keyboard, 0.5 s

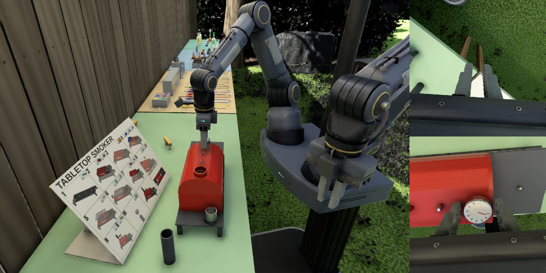R -5 464 811, 0 100 0, 6 0 100, 51. L 257 377 412, 0 100 0, 55 0 -84, 16. Base. Camera 675, 0 48 88, 100 1 0

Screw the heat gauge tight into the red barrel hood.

R> q33
